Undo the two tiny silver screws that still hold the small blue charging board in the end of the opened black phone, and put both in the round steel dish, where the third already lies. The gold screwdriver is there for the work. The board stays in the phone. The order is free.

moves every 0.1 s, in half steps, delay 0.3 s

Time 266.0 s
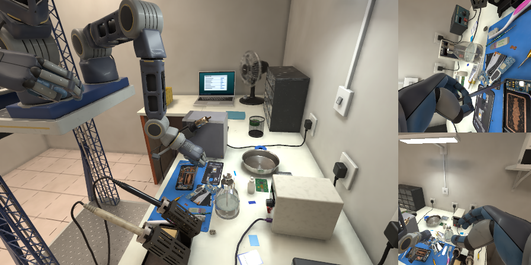C527 R440521331527569567595491471024t513521605i520558605m505558605r491534555e423441363 L491612397529591531417507556000t515468590i516456592m506463558r491466551e455491412

L498490500
L498488500
L498486500
L500486502
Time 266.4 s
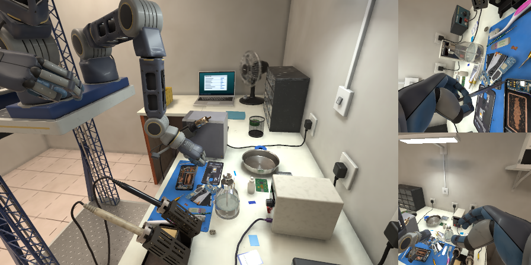C527 R440521331527569567595491471024t513521605i520558605m505558605r491534555e423441363 L491611397529591531417507556000t515468590i516456592m506463558r491466551e455489412

L500490502
L498496502
hold
hold
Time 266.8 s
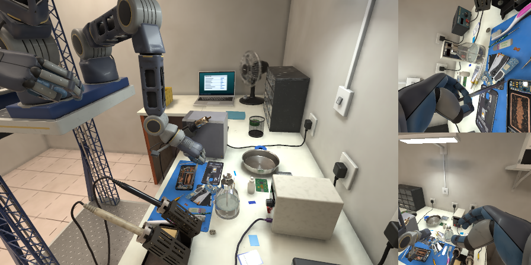C527 R440521331527569567595491471024t513521605i520558605m505558605r491534555e423441363 L491609397529591531417507556000t515468590i516456592m506463558r491466551e455487412

Lt501496498i500504498m500500499r500499499
Lm500500498r500499498
Li501504498
Lm500500498
Lr500500499
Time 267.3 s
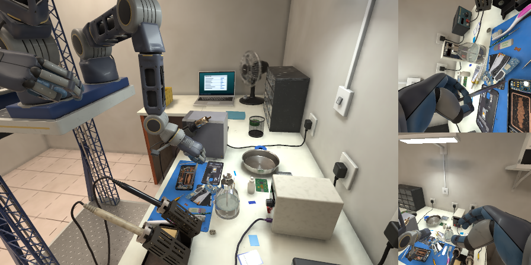C527 R440521331527569567595491471024t513521605i520558605m505558605r491534555e423441363 L491609397529591531417507556000t515468590i516456592m506463558r491465551e454487412

hold
hold
Lt500498499i500503499
L498500502i500502499r500500501
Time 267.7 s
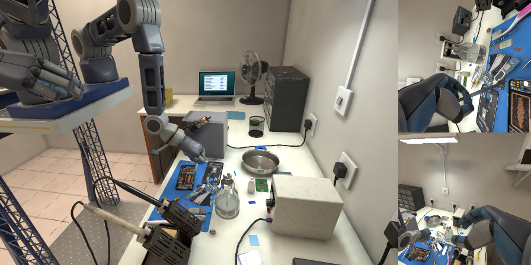C527 R440521331527569567595491471024t513521605i520558605m505558605r491534555e423441363 L491609397529591531417507556000t515468590i516457592m506463555r491465549e454487412

L498502502m499500501
L498502502t501498499
L496502503m500500502r500500501
hold
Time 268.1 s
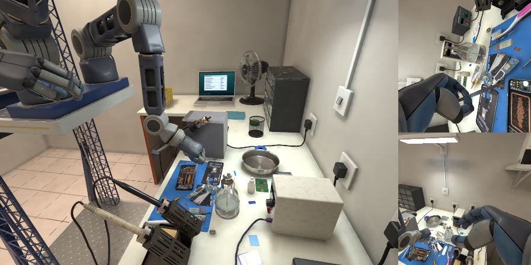C527 R440521331527569567595491471024t513521605i520558605m505558605r491534555e423441363 L491609398529591531417507556000t515468590i516457592m506463555r491465549e455487412

L498500500r500501501
Lt500499500i500502499m500500501r500501501
Lm500500501r500501502
L498498502i500501499m500500502
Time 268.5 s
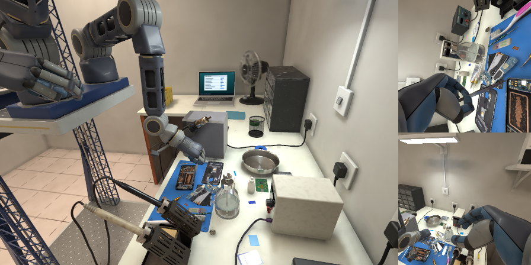C527 R440521331527569567595491471024t513521605i520558605m505558605r491534555e423441363 L490610398529591531417507556000t515468590i516457592m506463557r491465550e455488412

hold
hold
hold
L498500502r500500501
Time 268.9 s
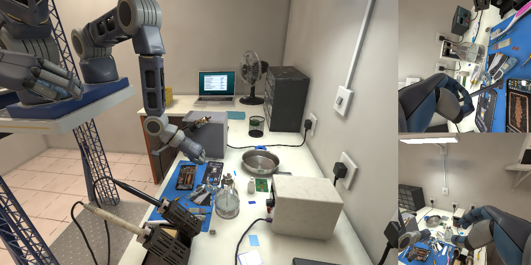C527 R440521331527569567595491471024t513521605i520558605m505558605r491534555e423441363 L490610398529591531417507556000t515469591i516456592m506463558r491466552e455488412

hold
Lm500500501
L498498500
hold
hold
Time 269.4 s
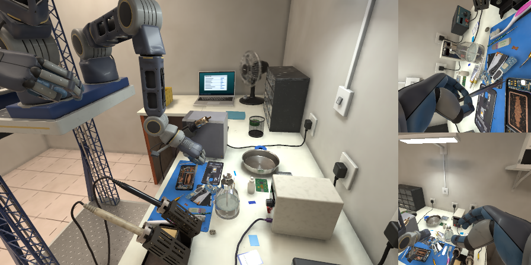C527 R440521331527569567595491471024t513521605i520558605m505558605r491534555e423441363 L490610398529591531417507556000t515469591i516456592m506463559r491466553e455488412

hold
L496502503
L497506505
L496508503
L498508502
L498506502
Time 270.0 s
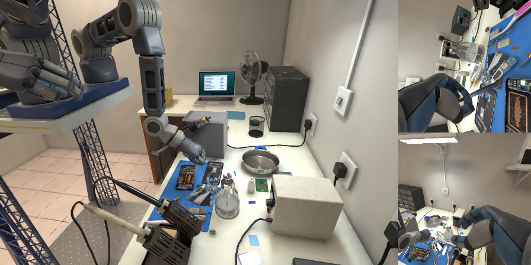C527 R440521331527569567595491471024t513521605i520558605m505558605r491534555e423441363 L490611398529591531417507556000t515469591i516456592m506463560r491466553e455489412

L498502502
L498500500
L498500500
hold
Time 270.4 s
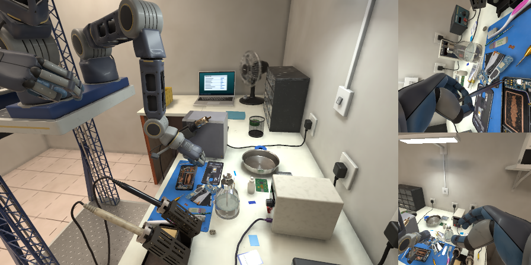C527 R440521331527569567595491471024t513521605i520558605m505558605r491534555e423441363 L490613398529591531417507556000t515469591i516456592m506463560r491466553e455491412

L500500502
hold
hold
hold
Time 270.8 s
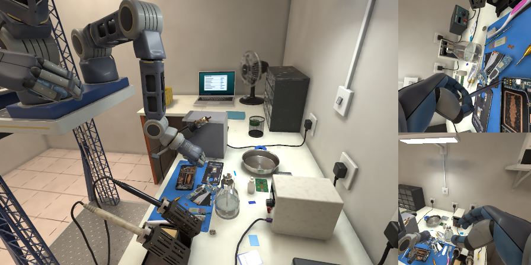C527 R440521331527569567595491471024t513521605i520558605m505558605r491534555e423441363 L490613398529591531417507556000t515469591i516456592m506463560r491466553e455491412

L498498500t500498499i501502499
Lr500500499
Li500503499m500500499
L500498500
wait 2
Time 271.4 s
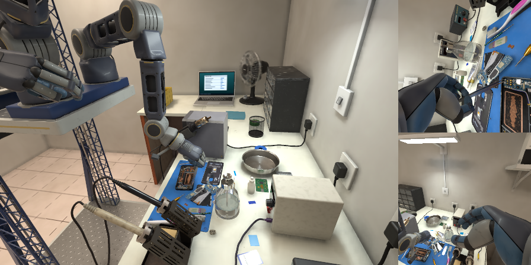C527 R440521331527569567595491471024t513521605i520558605m505558605r491534555e423441363 L490613398529591531417507556000t515469591i516456592m506463560r491466553e455491412

hold
hold
L500498500
hold
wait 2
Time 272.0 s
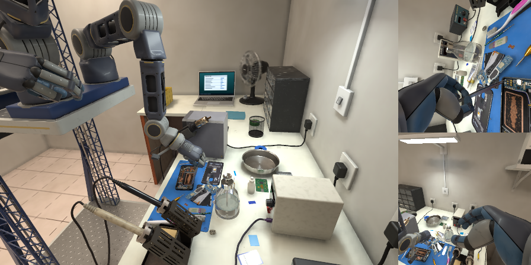C527 R440521331527569567595491471024t513521605i520558605m505558605r491534555e423441363 L490613398529591531417507556000t515469590i516457592m506463559r491466552e455491412

Lt500496498i501503497m500500499r500499499
Li501504497m500500498r500499498
Lm500500497
Lt501496498r500500498
Lm500500498r500500498
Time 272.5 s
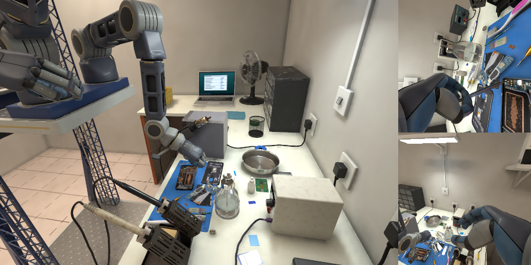C527 R440521331527569567595491471024t513521605i520558605m505558605r491534555e423441363 L490613398529591531417507556000t515469590i516457592m506463558r491465552e455491412

hold
Lr500499499
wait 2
L498496500
hold
L498496500
hold
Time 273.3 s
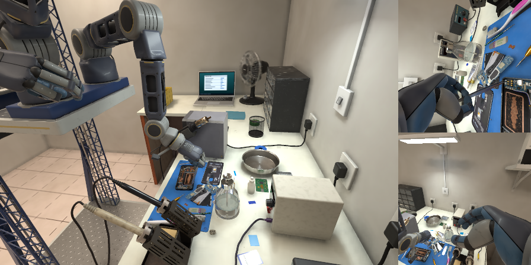C527 R440521331527569567595491471024t513521605i520558605m505558605r491534555e423441363 L490613398529591531417507556000t515468590i516457592m506463555r491464548e455491412

L500496500
hold
L498496502
hold
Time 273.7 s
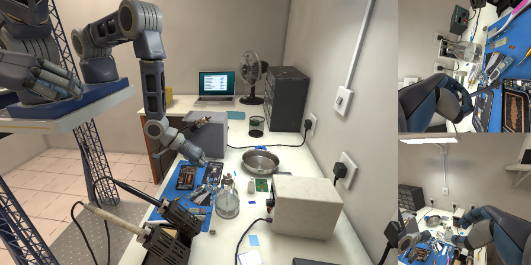C527 R440521331527569567595491471024t513521605i520558605m505558605r491534555e423441363 L490613398529591531417507556000t515468590i516457592m506463555r491464548e455491412

hold
hold
L492488501496500501500t500497499i500503499
L484480502492498503500
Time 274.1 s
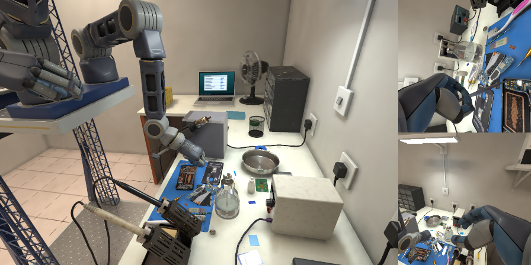C527 R440521331527569567595491471024t513521605i520558605m505558605r491534555e423441363 L490613398529591531417507556000t515468590i516457591m506463555r491464548e455491412

L474480504485492506500t500498499i500502499m499500501r500501501
L464486503477486509500r500501502
L458494506469480511500m500500502
L454502505464478513500
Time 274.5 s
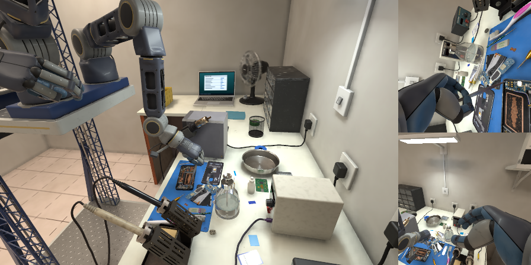C527 R440521331527569567595491471024t513521605i520558605m505558605r491534555e423441363 L488610398527592527416508554000t515468590i516457592m506463555r491464548e456487414

L452508505462478514500e538522551
L452510505462478514500
L454514507460478514500
L456518506460478514500
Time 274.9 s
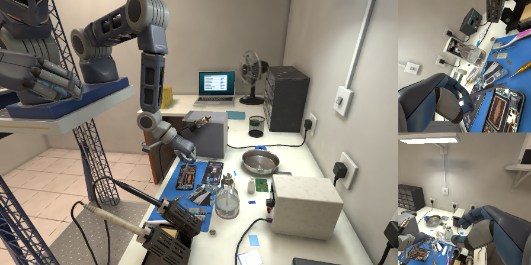C527 R440521331527569567595491471024t513521605i520558605m505558605r491534555e423441363 L479610398516598507409512539000t515468590i516457592m506463557r491465550e462489423

L461522508462478514500
L463528507462478514500
L469540511462478514500
L475548512466480513500
